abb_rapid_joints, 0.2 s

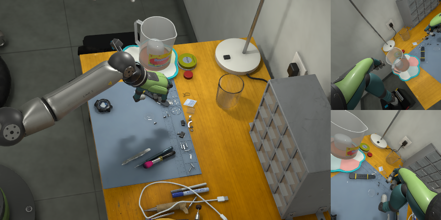R joints 48 3 -43 61 21 -62 19, 689 -4 847, -1 0 -100, 95 31 -1, 25, tips 16 19 107, 16 75 107, 6 43 74, -10 40 66, -21 39 60. L joints 34 39 -22 108 33 -89 30, 575 280 980, 0 0 -100, -100 -3 0, 96, tips 15 12 123, 21 -106 124, 4 -106 125, -13 -107 122, -28 -104 102. Camera 565 -1006 2131, 10 59 -80, 99 -5 9
T_ROB_R: MoveAbsJ [47.8,3.0,-42.6,61.0,20.8,-62.5,18.9], vmax, fine, tool0;
T_ROB_R: g_MoveTo 25.0;
T_ROB_R: Set_thumb [15.8,19.1,106.6];
T_ROB_R: Set_index [16.3,74.7,107.3];
T_ROB_R: Set_middle [6.1,43.3,74.5];
T_ROB_R: Set_ring [-9.7,40.1,66.5];
T_ROB_R: Set_little [-20.7,39.1,59.6];
T_ROB_L: MoveAbsJ [33.7,39.0,-22.5,108.5,33.0,-88.7,30.2], vmax, fine, tool0;
T_ROB_L: g_MoveTo 96.0;
T_ROB_L: Set_thumb [15.0,11.9,123.1];
T_ROB_L: Set_index [21.1,-105.6,124.2];
T_ROB_L: Set_middle [4.0,-106.2,125.3];
T_ROB_L: Set_ring [-12.6,-106.9,121.5];
T_ROB_L: Set_little [-28.2,-104.4,102.2];

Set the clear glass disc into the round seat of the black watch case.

T_ROB_R: MoveAbsJ [46.9,1.3,-43.2,54.1,21.1,-55.8,16.2], vmax, fine, tool0;
T_ROB_R: g_MoveTo 25.6;
T_ROB_R: Set_thumb [15.8,18.6,106.6];
T_ROB_R: Set_index [15.7,75.4,107.2];
T_ROB_R: Set_middle [6.0,43.4,74.7];
T_ROB_R: Set_ring [-9.7,40.1,66.8];
T_ROB_R: Set_little [-20.5,39.1,59.7];
T_ROB_L: MoveAbsJ [33.7,39.0,-22.4,108.4,33.1,-88.7,30.2], vmax, fine, tool0;
